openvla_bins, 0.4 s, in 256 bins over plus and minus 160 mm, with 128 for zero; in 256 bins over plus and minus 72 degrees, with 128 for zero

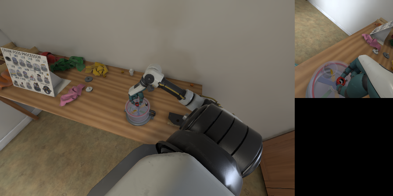R -63 30 674, 5 75 66, -100 4 3, 9, tips 15 30 124, 15 62 125, 7 46 63, -10 43 56, -22 42 51. Base. Head -43 53. Camera 690, 0 -61 -80

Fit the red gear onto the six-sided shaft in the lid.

128 132 133 128 128 128 0 128 128 128 128 128 128 128 128 128 128 128 128 128 128 128 128 128 128 128 128
